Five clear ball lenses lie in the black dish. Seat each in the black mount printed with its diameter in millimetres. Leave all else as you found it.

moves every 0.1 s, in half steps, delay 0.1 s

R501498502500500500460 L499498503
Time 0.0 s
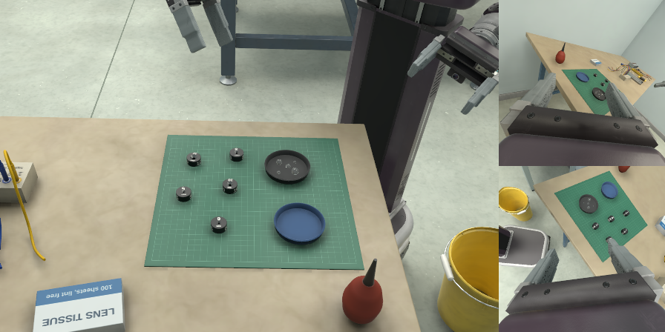C542 R489616456541576449458466416094e486509504 L582614423434514426425476562094e659561432

R507500496499502498460
R514504484501506497460
R526508470503514493487
R540510454503522489500
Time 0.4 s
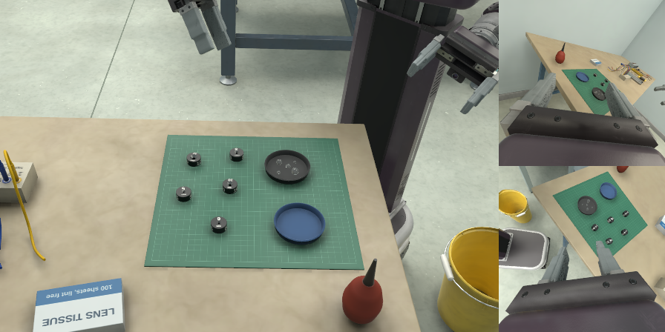C542 R491617453541575448455467417046e487510503 L582613423434514426425476562094e659561432

R548512444500528486500
R552514439502530485500
R551514438501534483500
R550514440501534483500
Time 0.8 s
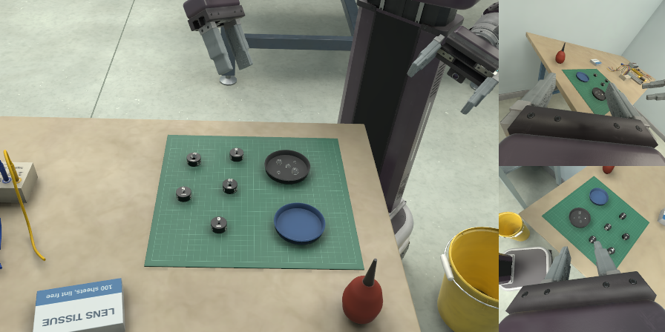C542 R503621439537572441433476429046e495514493 L582613423434514426425476562094e659561432

R547516443501534483500
R545518444501534483500
R547522443503536482500
R548524441503536482500
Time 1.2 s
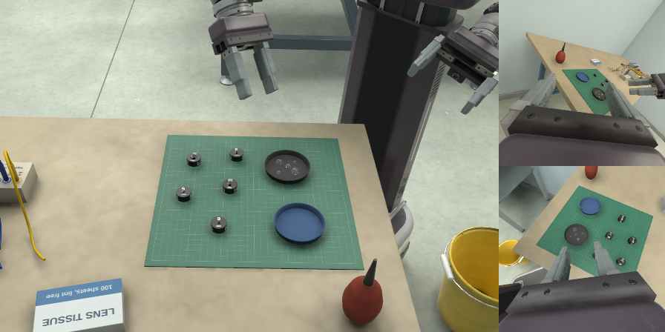C542 R512625428531569435418486445046e501518487 L582613423434514426425476562094e659561432

R546530445502532485500
R544532449500530486500
R538534455500526488500
R531534462499518491500
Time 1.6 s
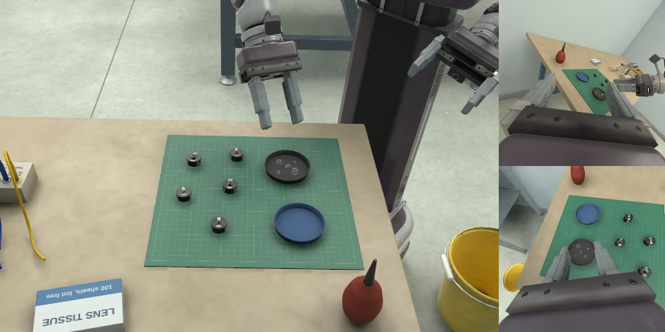C542 R522632415523567430406498467046e514527477 L582613423434514426425476562094e659561432

R524530471500510496500
R520524478
R515516486
R509510492
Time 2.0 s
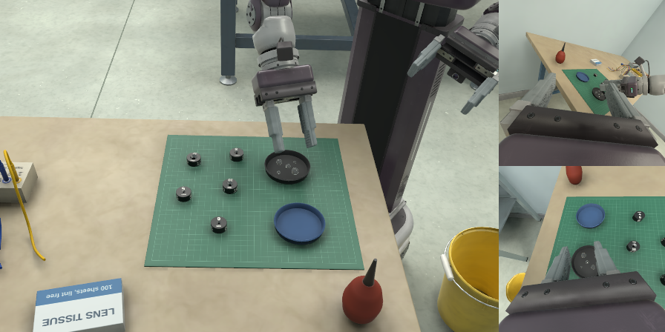C542 R527638410522567429404500471046e518533474 L582613423434514426425476562094e659561432

R505504497
hold
hold
hold
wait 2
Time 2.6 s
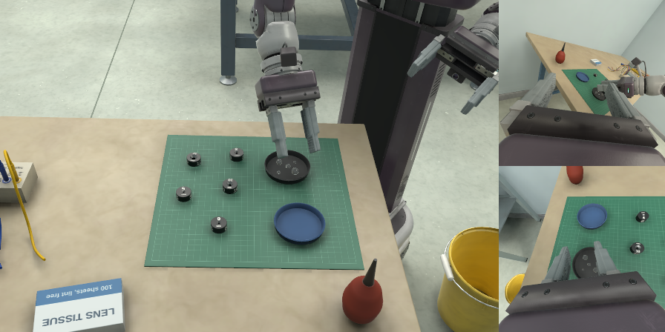C542 R528639409522567429404500471046e519534473 L582613423434514426426476562094e659561432

R498498504
hold
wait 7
R500504500500500500472
R502512496
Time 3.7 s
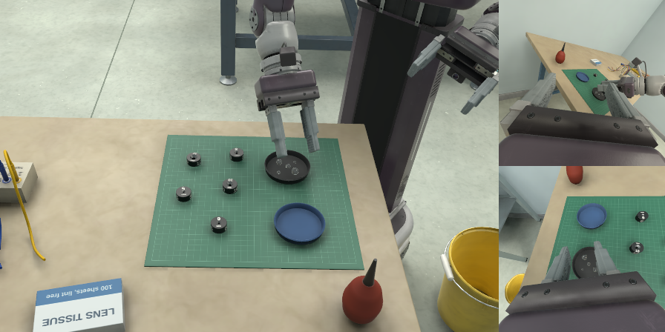C542 R527639409522567429404500471041e519535473 L582613423434514426426476562094e659561432

R501520494
R501522497
R500520500
R499518503
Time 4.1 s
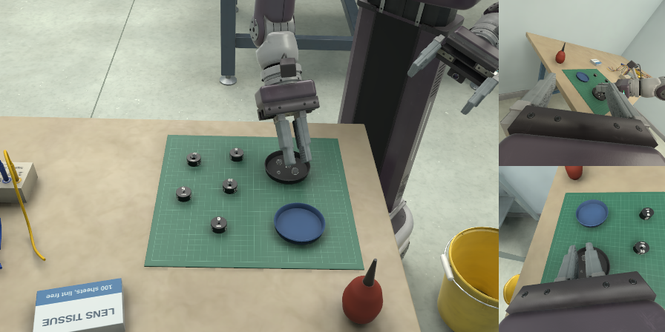C542 R528643408522567429404500471018e519538472 L582613423434514426425476562094e659561432

R499514503
R499510503
R498506501
R499506503
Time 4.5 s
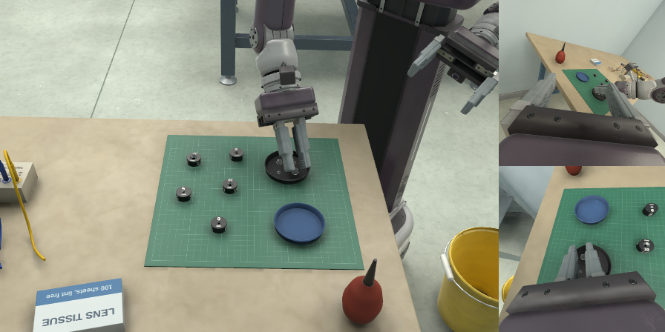C542 R528646408522567429404500471018e519542471 L582613423434514426426476562094e659561432

hold
hold
hold
R499498503500500500495
hold
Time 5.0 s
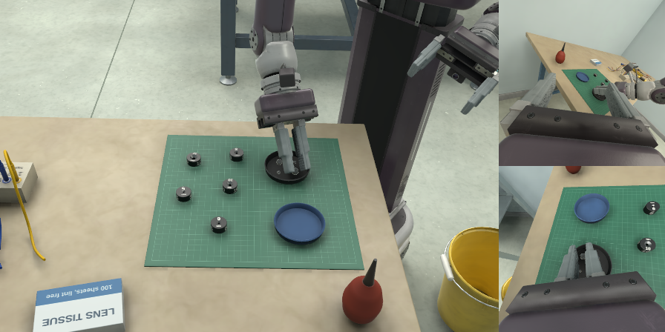C542 R528647408522567429404500471018e519543471 L582613423434514426426476562094e659561432

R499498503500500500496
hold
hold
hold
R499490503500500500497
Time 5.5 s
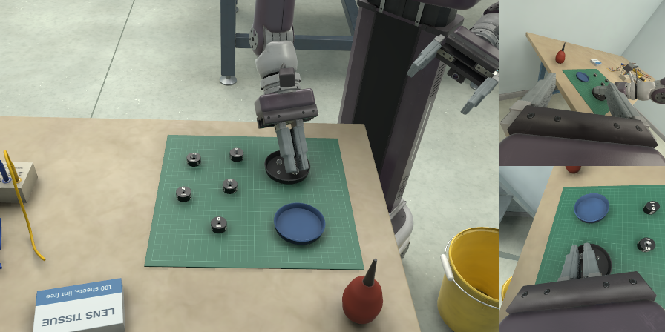C542 R528647408522567429404500471011e519542471 L582613423434514426426476562094e659561432

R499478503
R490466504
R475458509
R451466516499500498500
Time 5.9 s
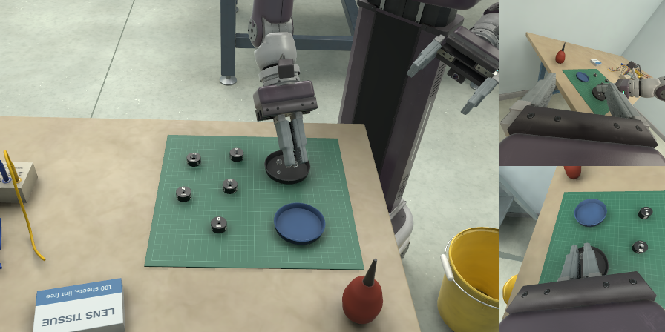C542 R526642408521567429404500471011e518539472 L582613423434514426426476562094e659562432

R427486522
R417500526499500498505
R420506524
R432504519498500501505
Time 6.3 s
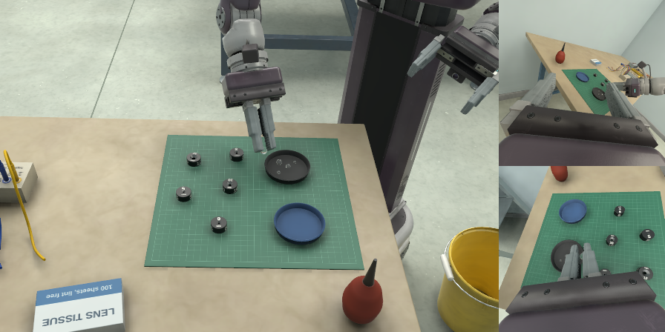C542 R511640413522566428404501471011e508536476 L582613423434514426426476562094e659562432

R442502517
R451502516
R462502514
R471500511
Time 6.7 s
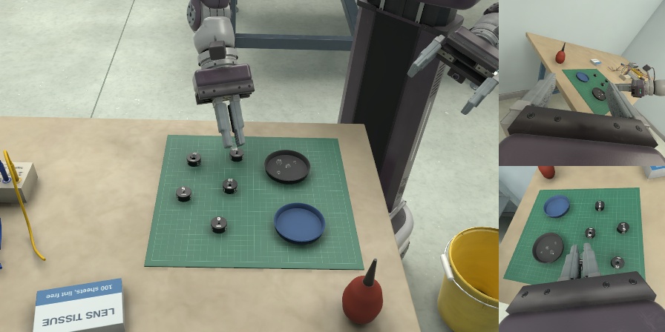C542 R500641416522566428404500471011e498537479 L582613423434514426426476562094e659561432

R481500507
R489498505
R495498503
hold
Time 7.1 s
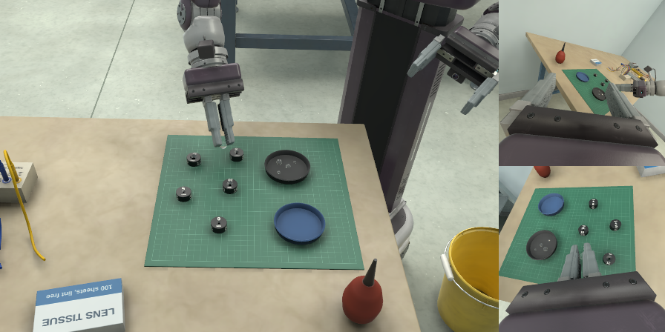C542 R496641416522566428404500471011e495538480 L582613423434514426426476562094e659561432

hold
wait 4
R487500501
R473500498
R464500499
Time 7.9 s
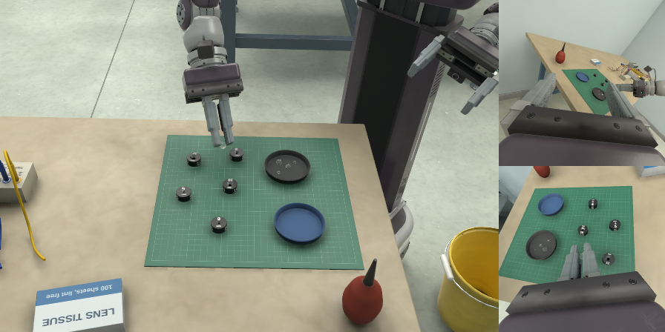C542 R494641416522566428404500471011e494539481 L582613423434514426426476562094e659561432

R461500498
R463502497
R469502496
R476506499
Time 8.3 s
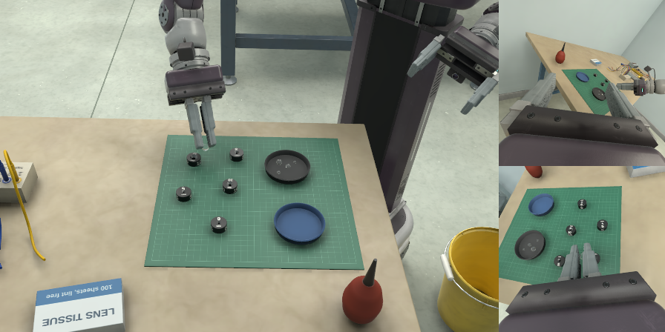C542 R487642415522566428404500471011e491541482 L582613423434514426426476562094e659561432

R483510499
R489514502
R495512503
R499508503
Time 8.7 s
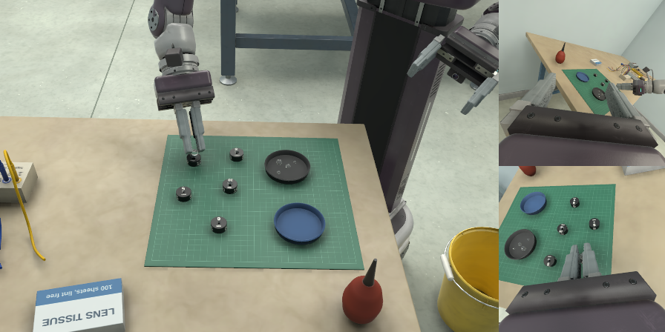C542 R483645414522566428404500471011e488545482 L582613423434514426426476562094e659561432

R499504503
hold
hold
hold
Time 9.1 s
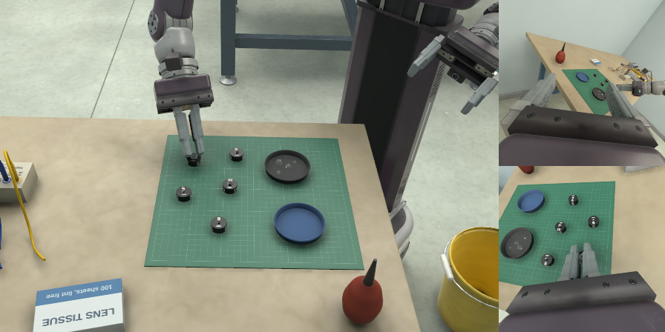C542 R483646415522566428404500471011e488545482 L582613423434514426426476562094e659561432

R501498502499500498523
hold
hold
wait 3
R499484503
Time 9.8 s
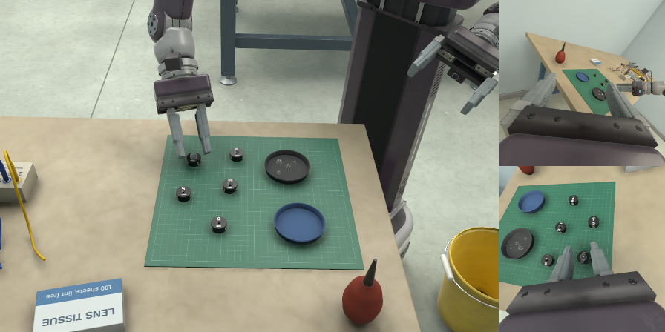C542 R483646414522566428404500471034e488546482 L582613423434514426426476562094e659561432

R505470504
R527464502
R553468502501502502500
R577484502501504502500
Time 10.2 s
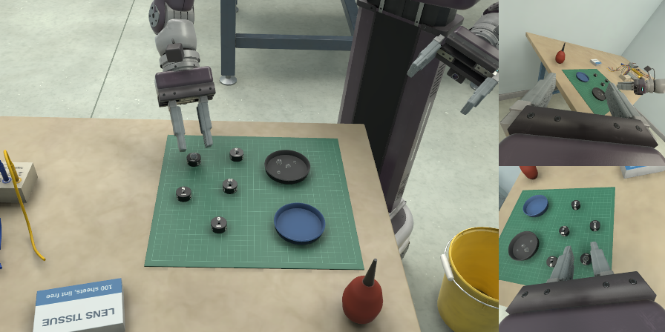C542 R487640415522566428404500471034e492538482 L582613423434514426425476562094e660561432

R590498500502504499500
R590506500502504499500
R584506502502504499500
R572504502500504500500 L499498503
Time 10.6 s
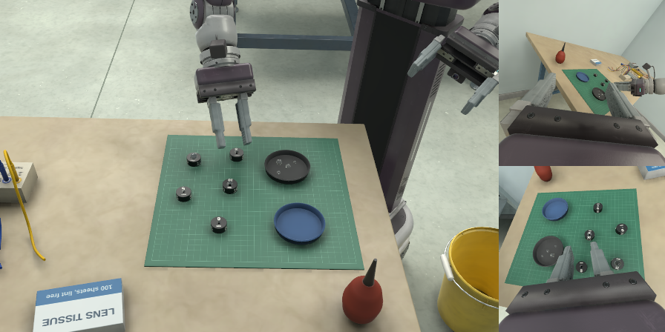C542 R503640414519567428403500474034e502536478 L582613423434514426426476562094e659561432

R562502501
R549502503
R537502503500500500500
R526502500
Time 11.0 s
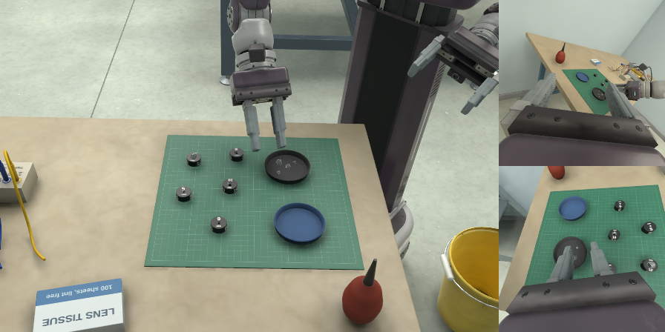C542 R516641414518567428403500476034e511536476 L582613423434514426426476562094e659561432

R517500501
hold
Re501494490
hold
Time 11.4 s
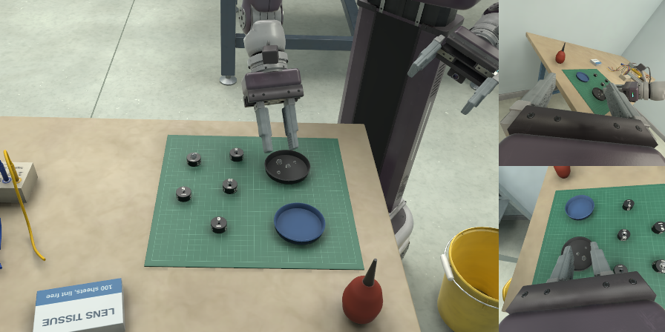C542 R521641414518567428403500476034e515536475 L582613423434514426426476562094e659561432

hold
R501498502500500500500
hold
R499498503
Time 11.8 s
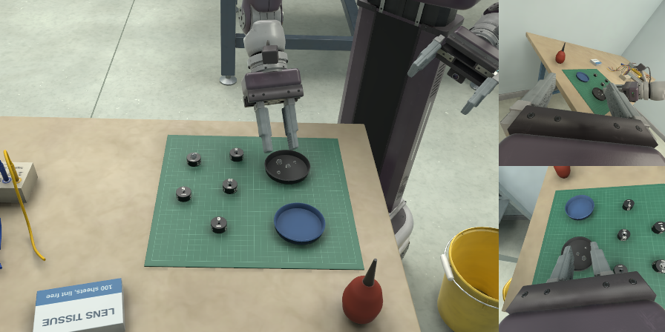C542 R521641414518567428403500476034e514536475 L582613423434514426426476562094e659561432

hold
hold
hold
R501508502500500500481
R503516501
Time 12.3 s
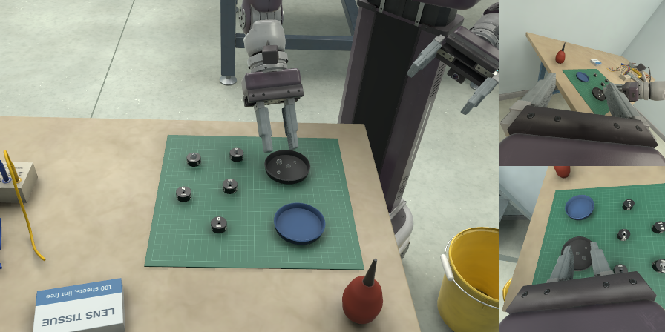C542 R521642414518567428403500476026e514536474 L582613423434514426426476562094e659561432

R500518500
R499518503
R499514503
R499512503
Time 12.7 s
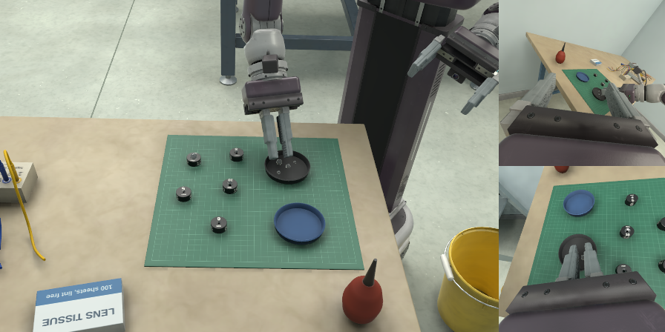C542 R521646414518567428403500476015e514539474 L582613423434514426426476562094e659561432

R499508503
R499504503
hold
hold
